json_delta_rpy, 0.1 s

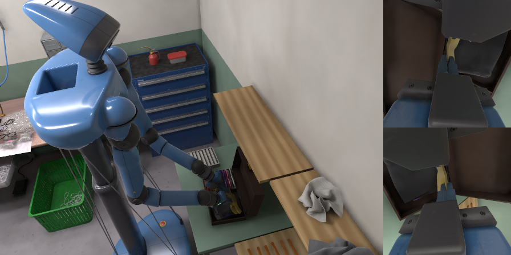R 494 -199 117, 66 21 -72, 74 -9 66, 4. L 501 -128 115, 59 -36 -72, -75 9 -65, 6. Base. Camera 201 -1064 1463, 12 75 -66, 97 -24 -9

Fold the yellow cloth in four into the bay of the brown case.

{"right": {"position": {"x": -7.3, "y": 1.4, "z": -2.6}, "rotation": {"roll": 0.2, "pitch": -0.6, "yaw": 0.0}, "grip": 0.02}, "left": {"position": {"x": -7.0, "y": 0.7, "z": -3.2}, "grip": 0.08}}
